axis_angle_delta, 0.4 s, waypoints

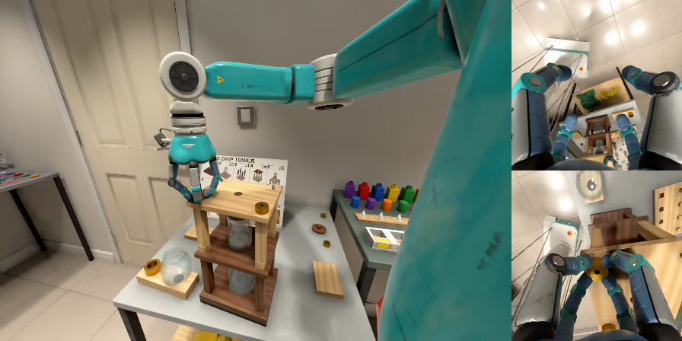R 434 -238 316, 0 0 -100, -53 -85 0, 18, tips 0 -16 122, 16 0 122, 0 16 123, -15 0 122. L 307 320 527, 1 0 -100, 63 77 0, 77, tips 0 45 123, 45 0 123, 0 -46 123, -46 0 123. Base. Head -50 20. Camera 136 -71 485, 61 -72 -34, -77 -64 0

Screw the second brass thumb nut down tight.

right position: 0.0 0.0 0.2; rotation: 0.00 -0.01 1.00 38.2; gripper: 0.3; thumb: 0.0 3.0 -2.3; index: -4.0 0.0 -3.7; middle: 0.0 -4.1 -3.9; ring: 3.9 0.0 -3.6
left position: 0.0 0.0 0.0; gripper: 7.8; thumb: 0.0 0.0 0.0; index: 0.0 0.0 0.0; middle: 0.0 -0.1 0.0; ring: 0.0 0.0 0.0
base: 0.0 0.0 0.0
